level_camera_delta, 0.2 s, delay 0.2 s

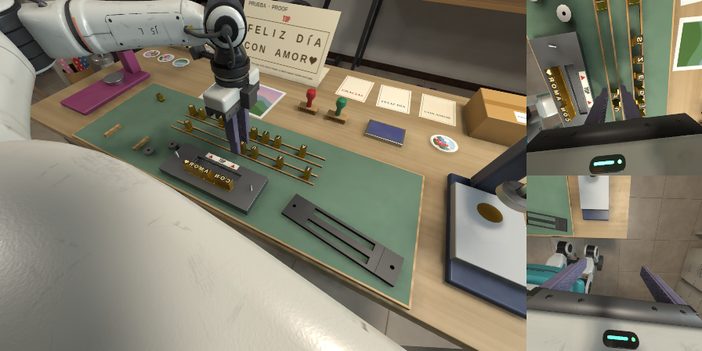R 390 139 -104, 0 100 0, 82 0 -58, 128. L -59 379 387, 0 100 0, 47 0 88, 30. Base. Head 35 53. Camera 1178, 0 80 60, 100 0 0

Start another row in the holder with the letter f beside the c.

L500500500500500500477 B500500500
